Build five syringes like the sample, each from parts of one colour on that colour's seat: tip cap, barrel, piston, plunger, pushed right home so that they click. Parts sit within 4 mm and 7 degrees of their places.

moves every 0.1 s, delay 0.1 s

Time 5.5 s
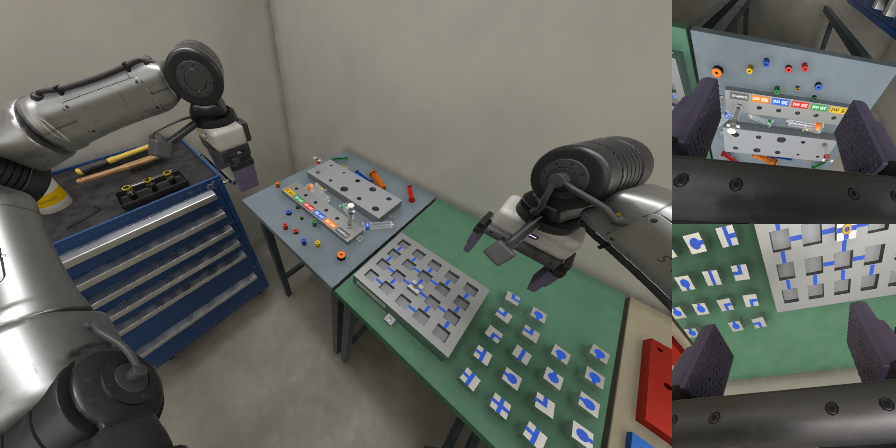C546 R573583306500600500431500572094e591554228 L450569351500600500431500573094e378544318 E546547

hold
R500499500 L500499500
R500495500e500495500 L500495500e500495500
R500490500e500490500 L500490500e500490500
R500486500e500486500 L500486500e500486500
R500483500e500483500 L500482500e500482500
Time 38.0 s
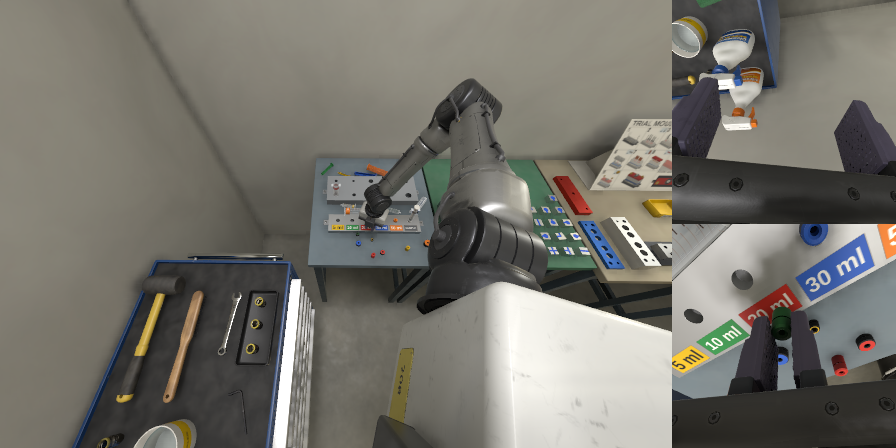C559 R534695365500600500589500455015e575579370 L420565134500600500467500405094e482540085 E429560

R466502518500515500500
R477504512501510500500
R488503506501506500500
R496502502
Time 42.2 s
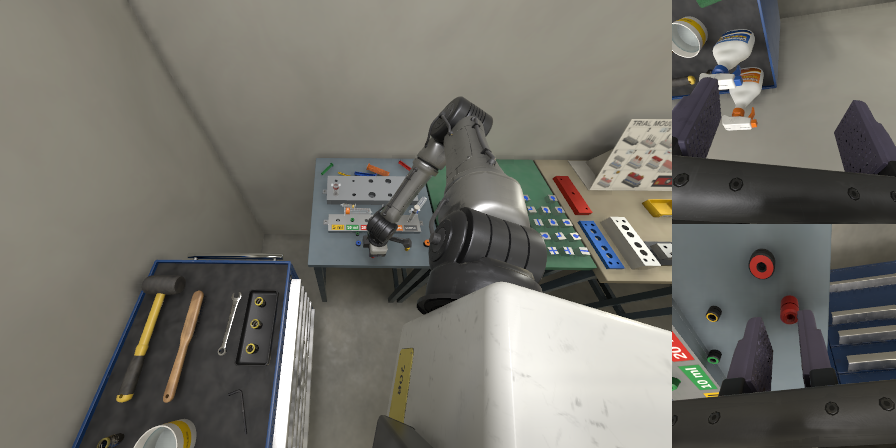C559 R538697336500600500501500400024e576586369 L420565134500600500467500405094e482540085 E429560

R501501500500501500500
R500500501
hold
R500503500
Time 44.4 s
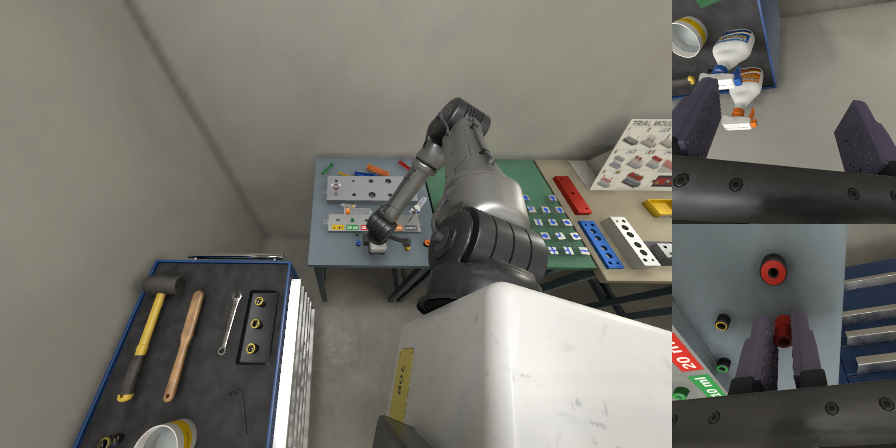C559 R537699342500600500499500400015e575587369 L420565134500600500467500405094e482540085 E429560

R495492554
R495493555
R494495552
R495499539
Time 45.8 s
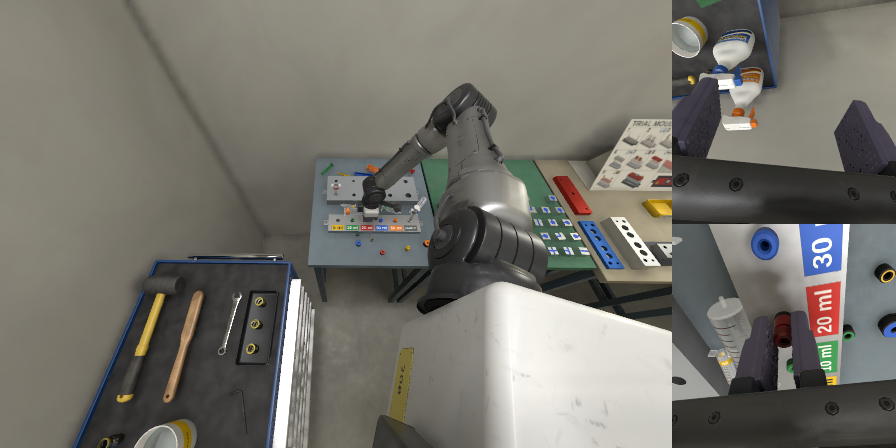C559 R534698374500600499499499400015e575581370 L420565134500600500467500405094e482540085 E429560

R500508500
R500508500
R500505500
hold
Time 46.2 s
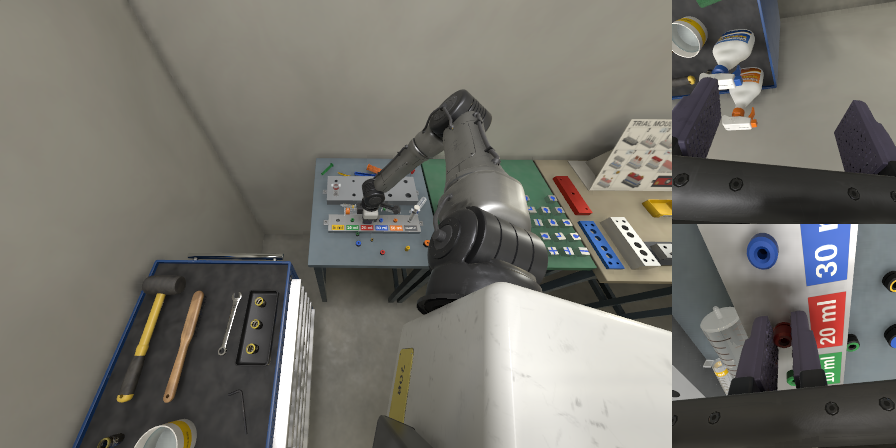C559 R534701374500600500499500400015e574584370 L420565134500600500467500405094e482540085 E429560

hold
R500500500500500500510
R500500500500500500509
hold
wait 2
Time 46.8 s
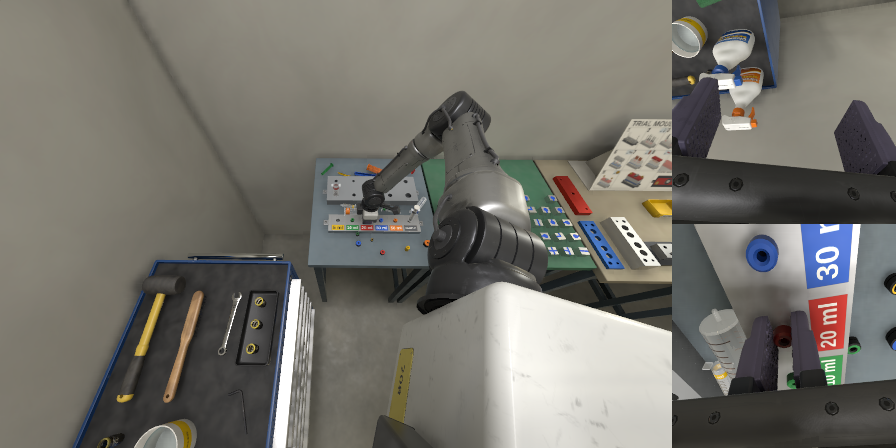C559 R534702374500600500499500400017e574584370 L420565134500600500467500405094e482540085 E429560

hold
R500499500
R500493500
R501488499
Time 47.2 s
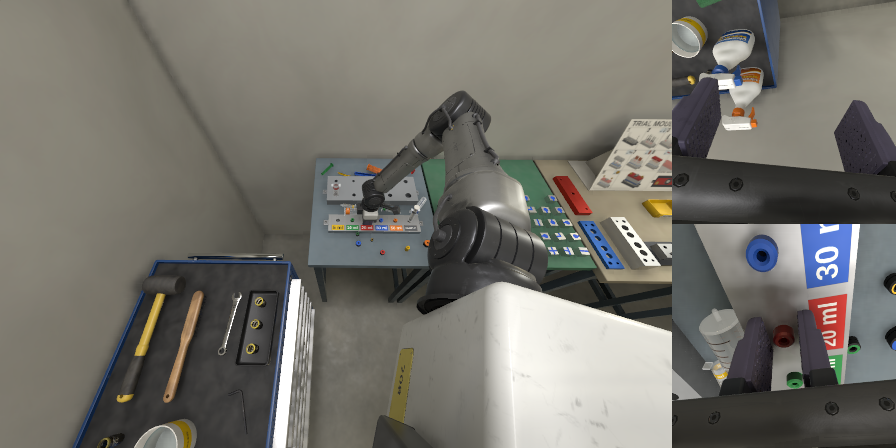C559 R534701374500600500499500400024e574584370 L420565134500600500467500405094e482540085 E429560

R506488496500504500500
R514491489500509500500
R525494480500516500500
R533497473500521500500
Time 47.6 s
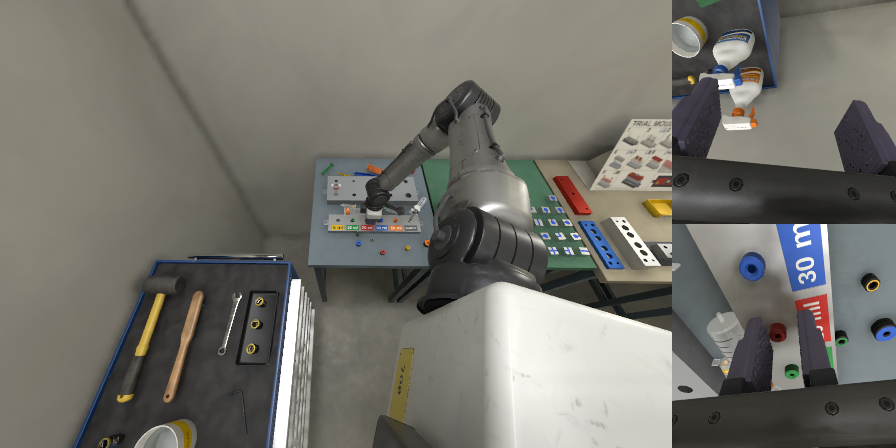C559 R538697370500600500489500401024e576579370 L420565134500600500467500405094e482540085 E429560

R538499470500524500500
R538499468500526500500
R539500468500526500500
R538501468500526500500
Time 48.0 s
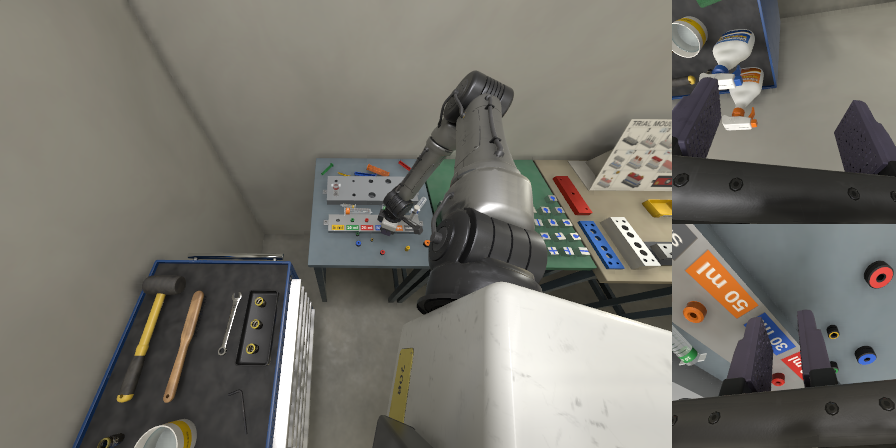C559 R554696357500600500455500411024e578573370 L420565134500600500467500405094e482540085 E429560

R538501469499525500500
R534502472499523500500
R525504480500517500500
R515505488500511500500
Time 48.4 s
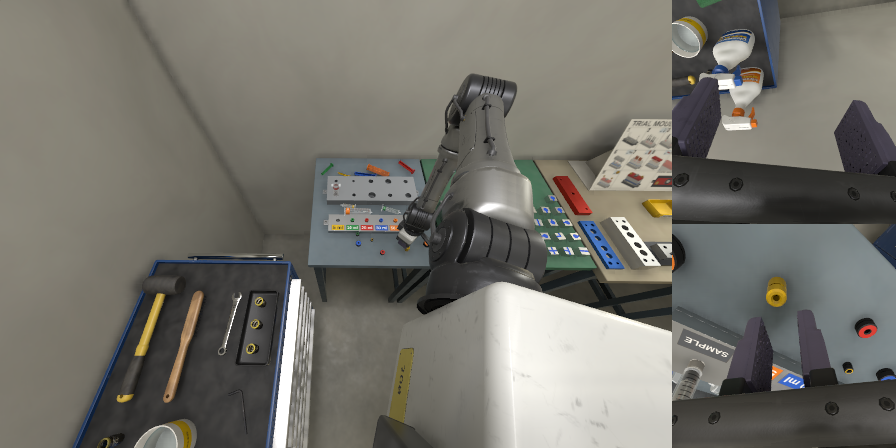C559 R570697345500600500427500431024e580573369 L420565134500600500467500405094e482540085 E429560

R507504494500505500500
hold
hold
hold
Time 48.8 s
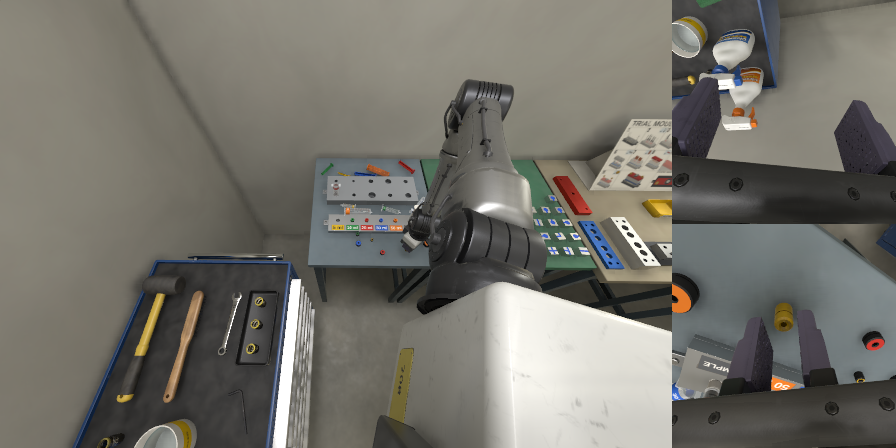C559 R573698343500600500423500436024e580575369 L420565134500600500467500405094e482540085 E429560

hold
R499506501
R499512502
R499513501
R500509500500500500486
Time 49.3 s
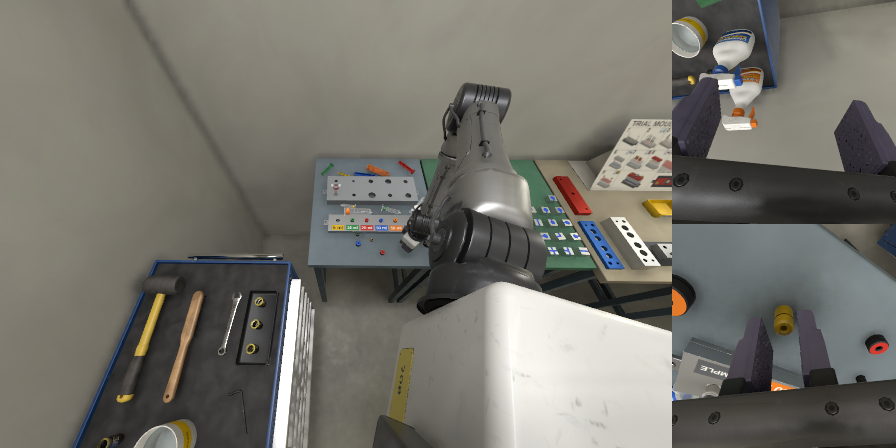C559 R572701343500600500423500436024e580577369 L420565134500600500467500405094e482540085 E429560

R500505500
hold
hold
hold
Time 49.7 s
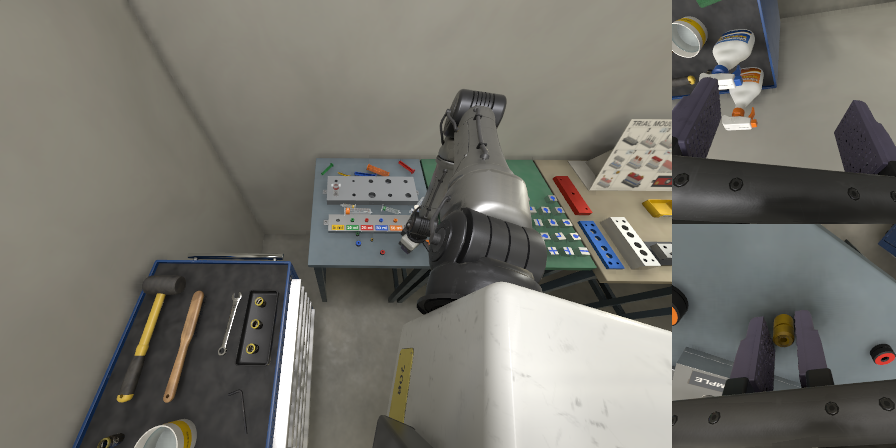C559 R572703343500600500423500436016e580580369 L420565134500600500467500405094e482540085 E429560

hold
R500499500
R499495501500500500495
R496490502500498500500
R486489507500492500500
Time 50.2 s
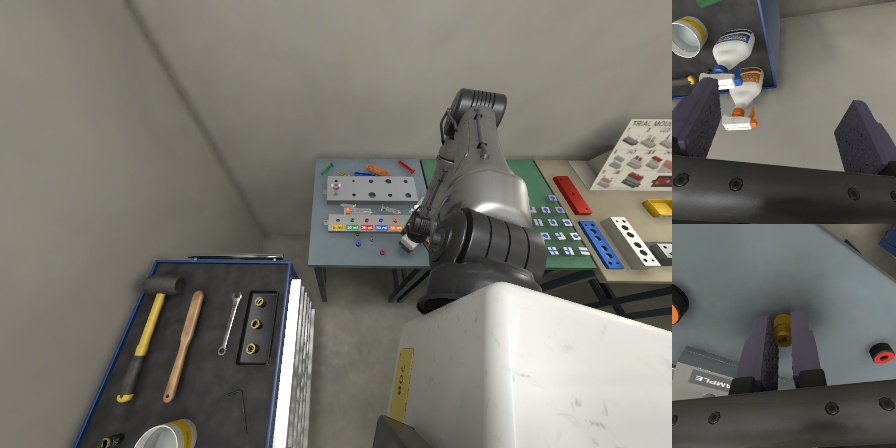C559 R572702343500600500423500436015e580579369 L420565134500600500467500405094e482540085 E429560

R473490512500485500500
R462492517500480500500
R456493521500476500500
R453494522500474500500
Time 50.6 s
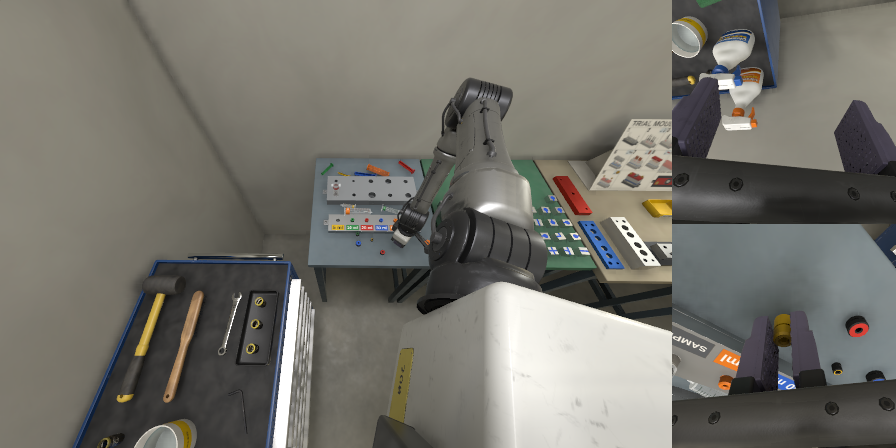C559 R562698348500600500437500422015e579575370 L420565134500600500467500405094e482540085 E429560

R452494521500473500500
R452495521500473500500
R452495522500473500500
R453495522500474500500
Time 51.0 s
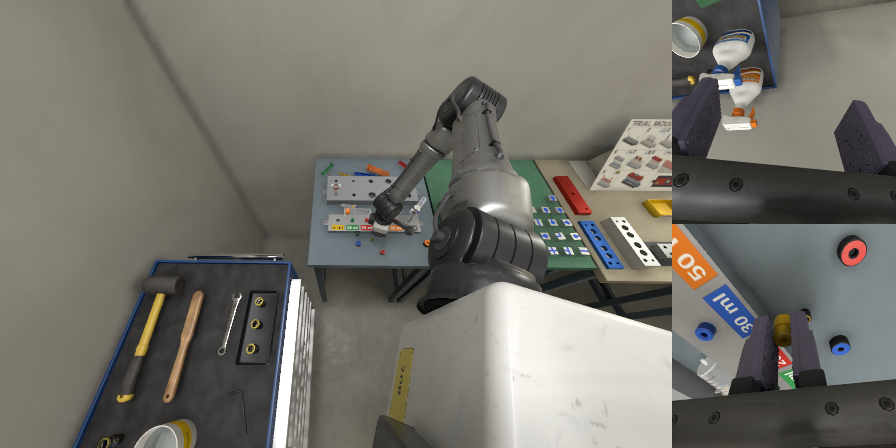C559 R541695357500600500471500404015e577577370 L420565134500600500467500405094e482540085 E429560

R453494521500474500500
R453495521500473500500
R453496521501473501500
R457500520501476501500e480519501
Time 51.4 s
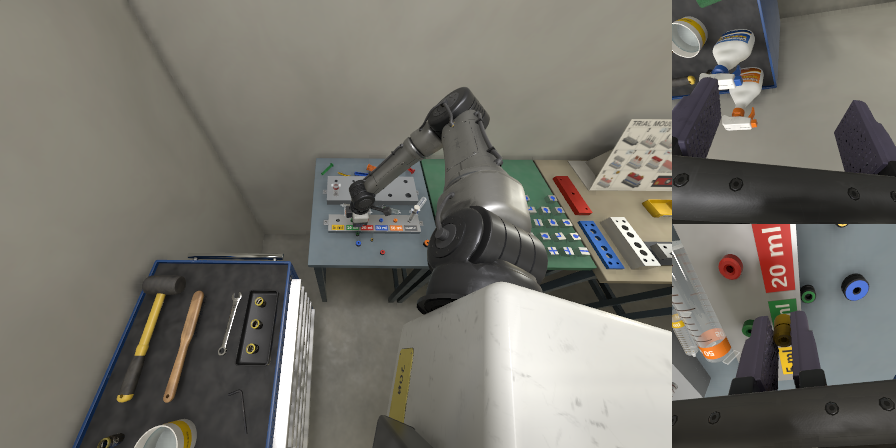C559 R521693367500600499510499401015e572584371 L420565134500600500467500405094e482540085 E429560

R464504517500480500500e478518501
R476507511500486500500
R488509505500492500500
R497507502
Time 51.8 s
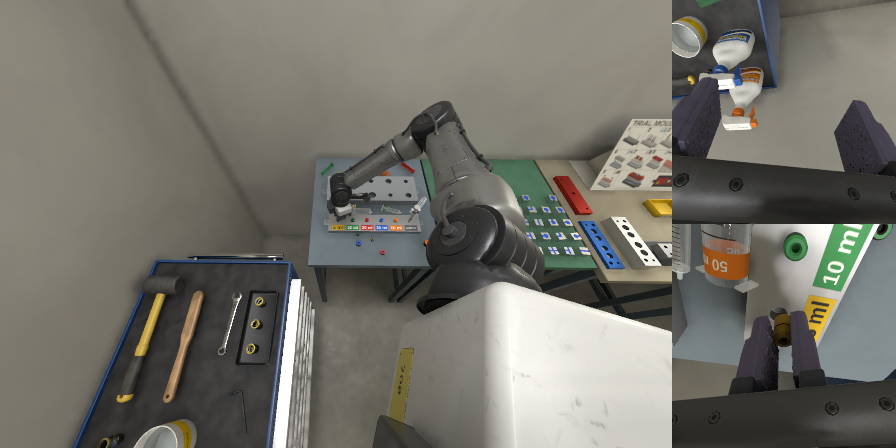C559 R505694374500600499539500408015e564591371 L420565134500600500467500405094e482540085 E429560

R499503501
hold
hold
R500503500
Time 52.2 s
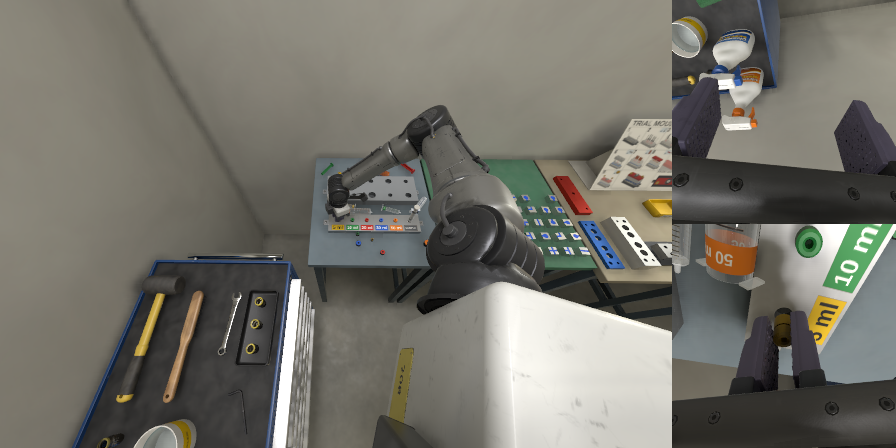C559 R504696374500600500541500409015e563593371 L420565134500600500467500405094e482540085 E429560

R500507500
R500509500
R500509500
R500509500
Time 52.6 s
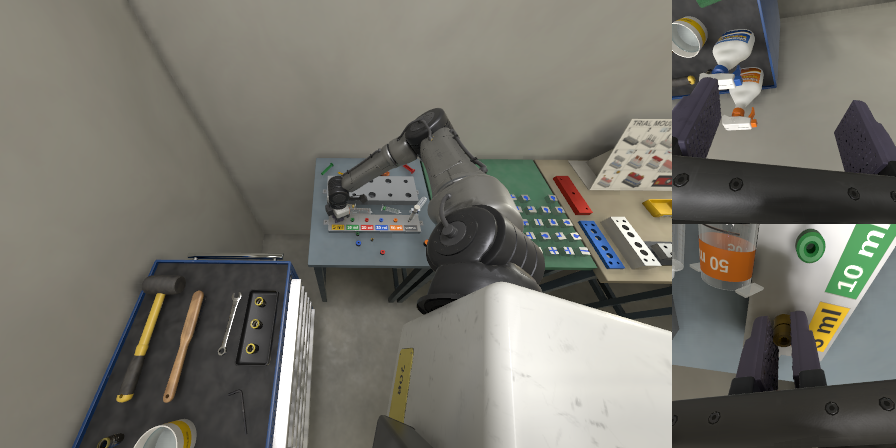C559 R504699374500600500541500409015e562594370 L420565134500600500467500405094e482540085 E429560

R500508500
R501505500
hold
hold
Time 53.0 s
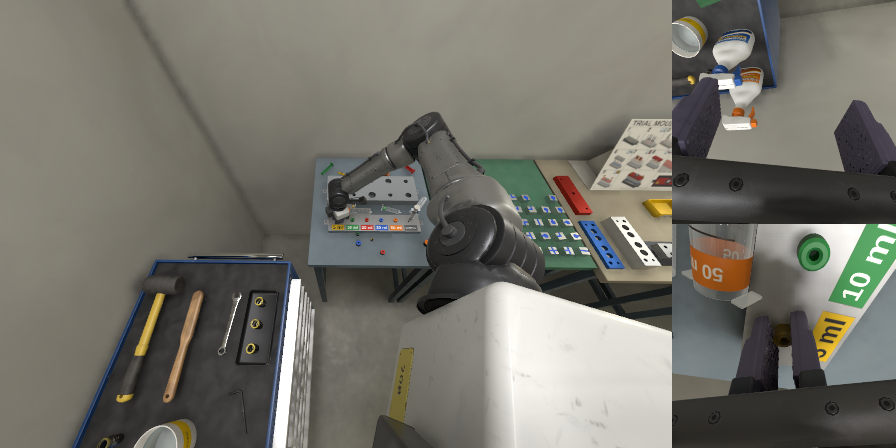C559 R504701374500600500541500409015e561597370 L420565134500600500467500405094e482540085 E429560

R500500500500500500510
hold
hold
hold
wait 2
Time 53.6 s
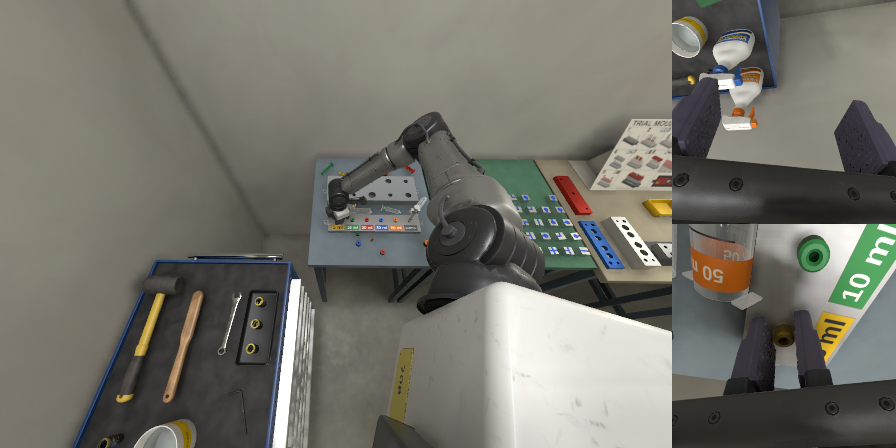C559 R504701374500600500541500409024e561596370 L420565134500600500467500405094e482540085 E429560

R500496500
R500490500
R500482504501501499500
R499476510501504498500
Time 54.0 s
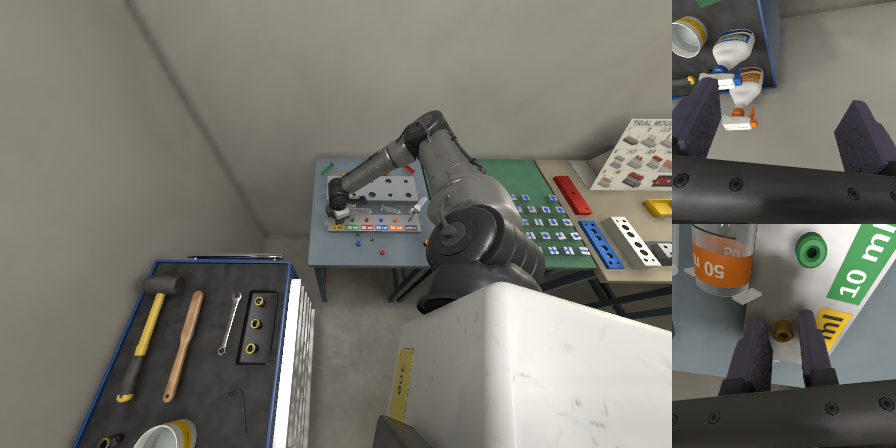C559 R504699374500600500541500409025e562595370 L420565134500600500467500405094e482540085 E429560

R498472520502508496507
R498470532502512493500
R498470539502515491500
R497471542502517490500
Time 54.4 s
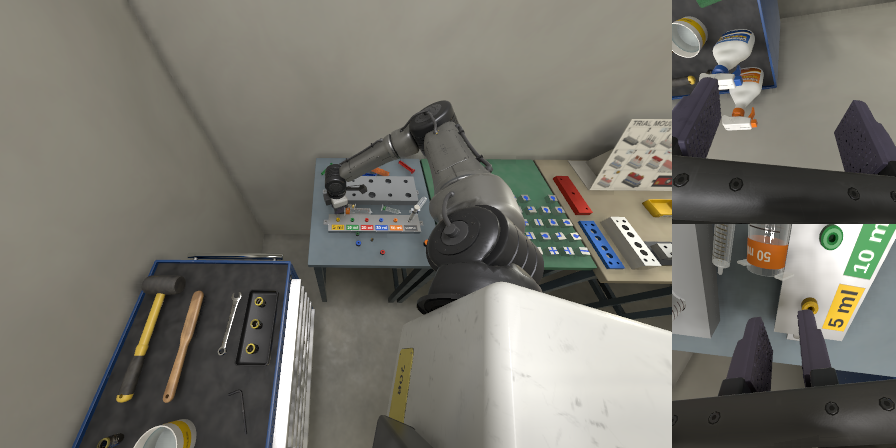C559 R504688383506600502531500405025e563590371 L420565134500600500467500405094e482540085 E429560

R497475542502517490500
R497481539502516490500
R497490530501512492500
R498500518500507495500
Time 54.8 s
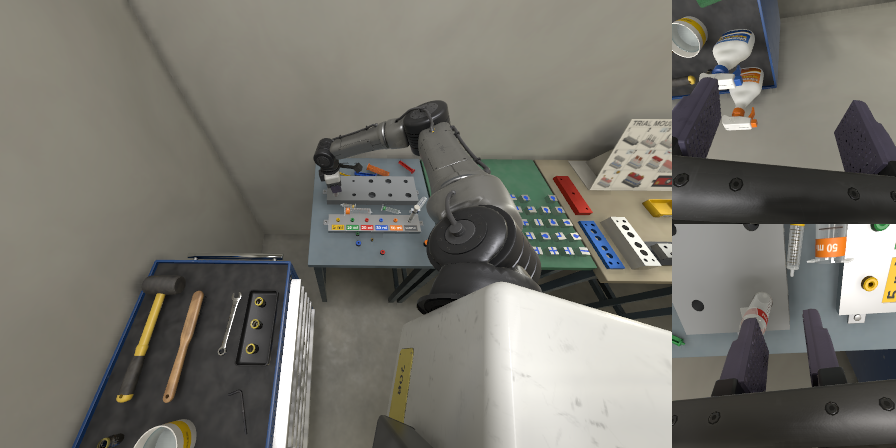C559 R502677400521598501506500400032e557591372 L420565134500600500467500405094e482540085 E429560

R500505508500504498500
hold
R500501501501500500500
hold
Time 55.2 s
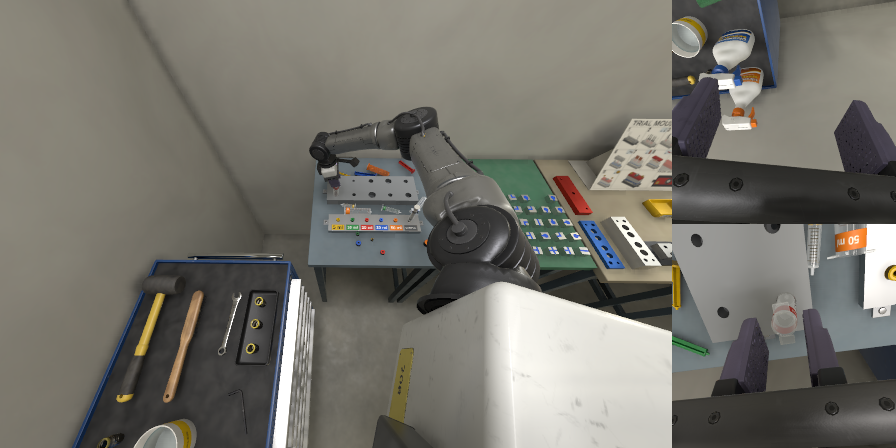C559 R502677405526597499499499400032e553593371 L420565134500600500467500405094e482540085 E429560

hold
hold
R500507500
R500515500
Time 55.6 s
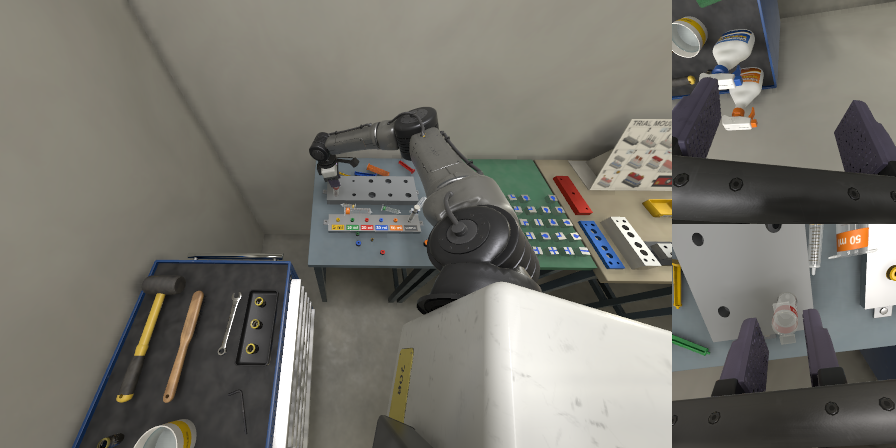C559 R502678406526597500499500400032e553594371 L420565134500600500467500405094e482540085 E429560

R500521499
R500521500
R500516500
R500510500
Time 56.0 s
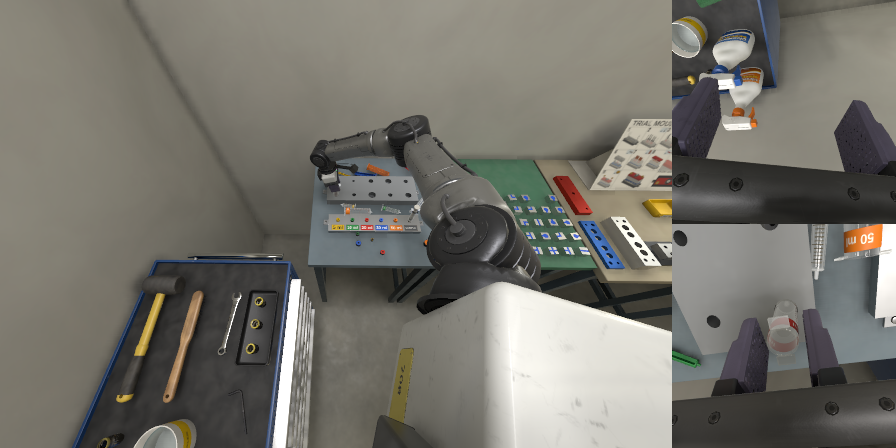C559 R502686405526597499499500400032e550598370 L420565134500600500467500405094e482540085 E429560

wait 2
R500500500500500500482
hold
R500500500
hold
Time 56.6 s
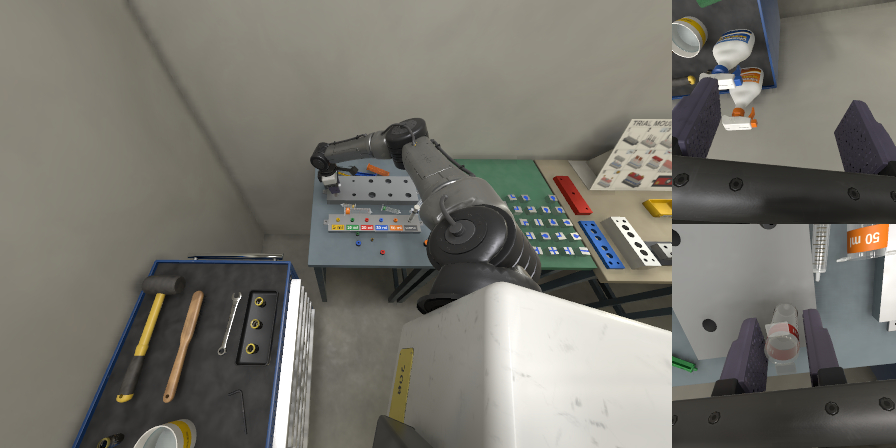C559 R502688405526597499499500400032e549600370 L420565134500600500467500405094e482540085 E429560

hold
hold
R500499500
R500492500
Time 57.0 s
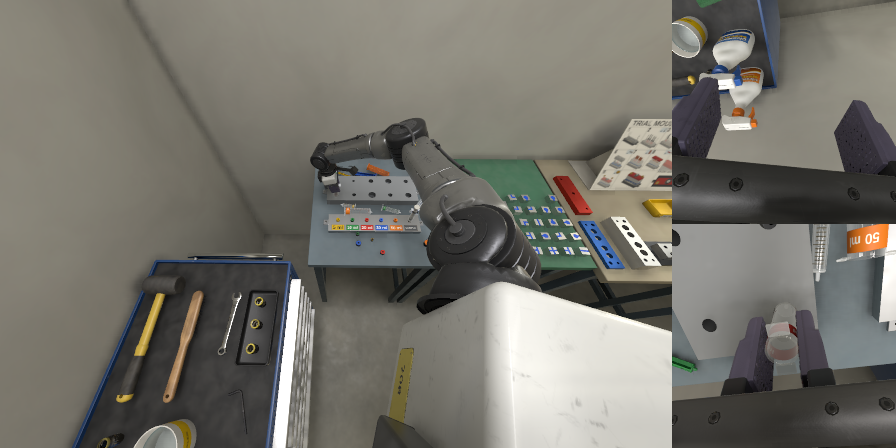C559 R502688405526597499499500400022e549600370 L420565134500600500467500405094e482540085 E429560

R500484500
R500478500
R503476498
R511482490
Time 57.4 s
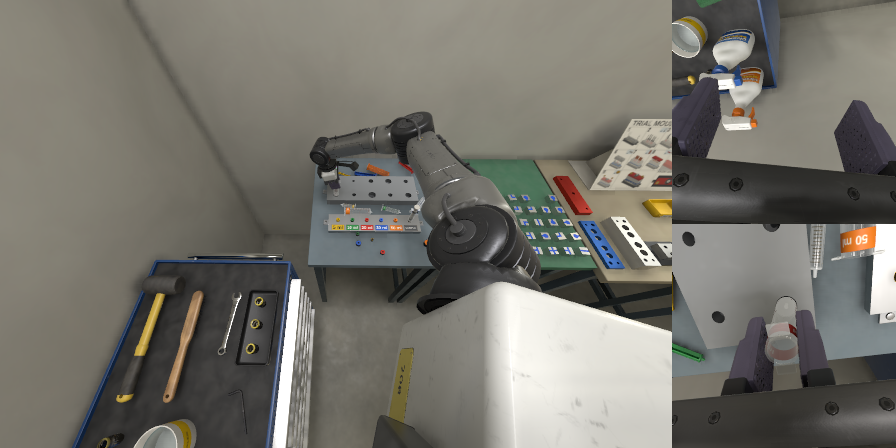C559 R502681405526597500499500400022e552596371 L420565134500600500467500405094e482540085 E429560

R521490480
R530497470
R535500465
R538501463
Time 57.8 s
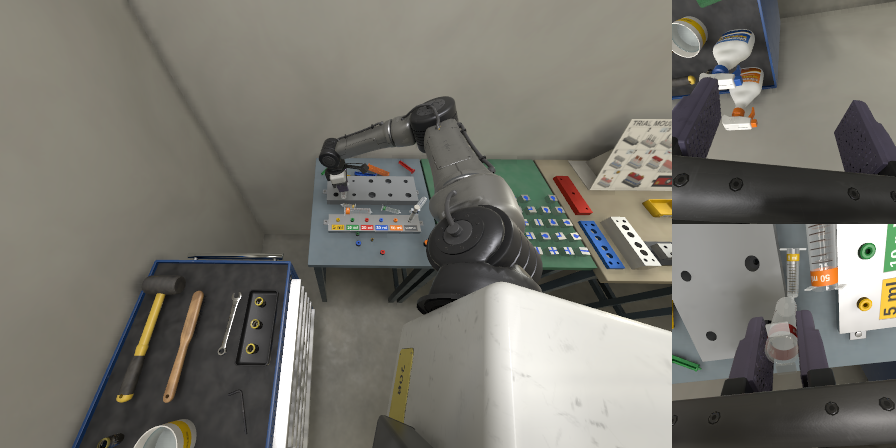C559 R512677396526597500499500400022e562588372 L420565134500600500467500405094e482540085 E429560

R539502463
R538503463
R535504466
R525506475
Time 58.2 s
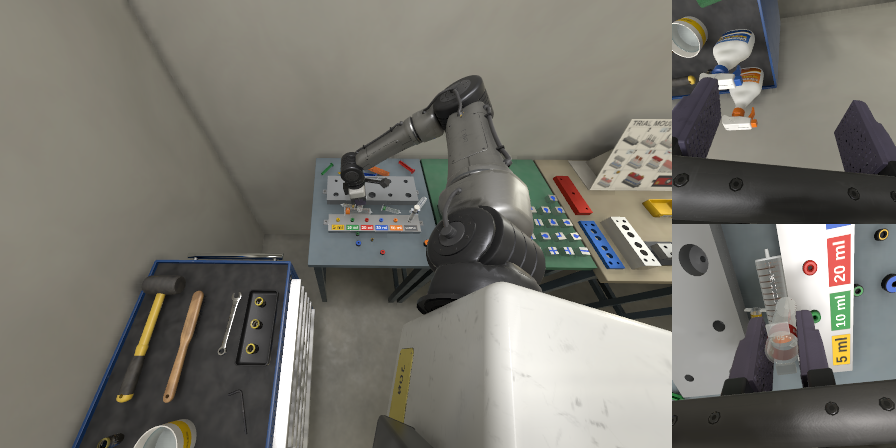C559 R528677380526597500499500400022e573577371 L420565134500600500467500405094e482540085 E429560

R515506484
R507504493
hold
R500500500
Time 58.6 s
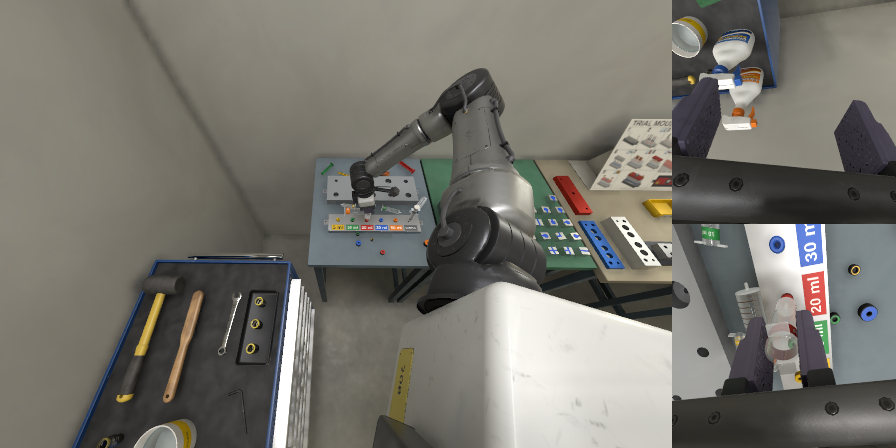C559 R534679374526597500499500400022e576573371 L420565134500600500467500405094e482540085 E429560

hold
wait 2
R500503500
R500506500
R500508500
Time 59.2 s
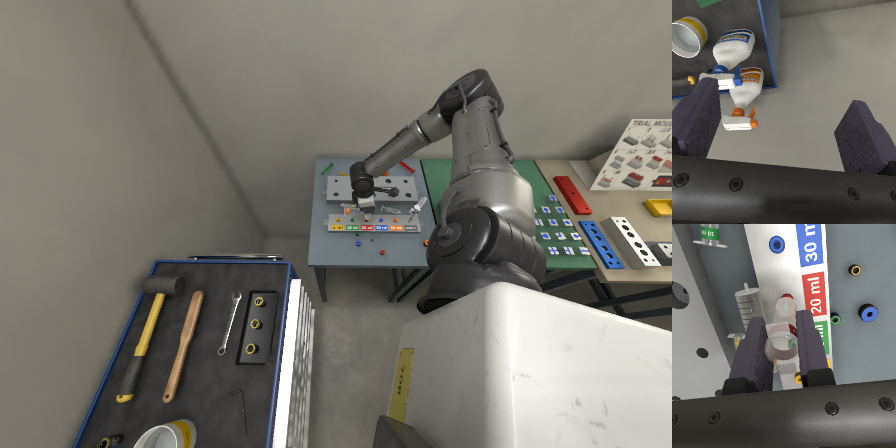C559 R534680374526597499499500400022e576574371 L420565134500600500467500405094e482540085 E429560

R501508499
R501509498
R501511498
R502513497
